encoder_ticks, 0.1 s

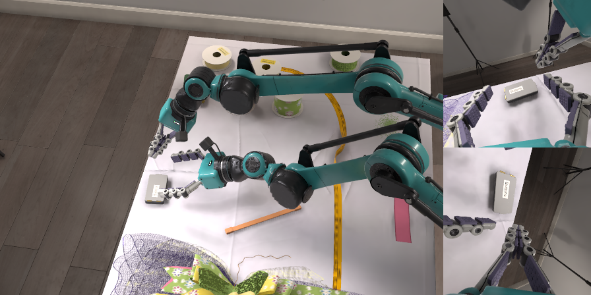R joints 7 74 106 13 62 76, 907 -232 79, 49 14 -86, 87 3 50, 0. L joints -29 72 135 134 -33 51, 856 -159 73, 92 -6 -38, -6 -100 0, 108. Torso joints 97. Camera 478 980 1448, 14 -67 -73, -98 -18 -2
2125,2885,3254,2197,2752,2909,0,1722,2868,3581,3569,1676,2632,108,97

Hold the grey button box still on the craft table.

2125,2887,3257,2196,2752,2910,0,1722,2871,3582,3570,1676,2632,108,74
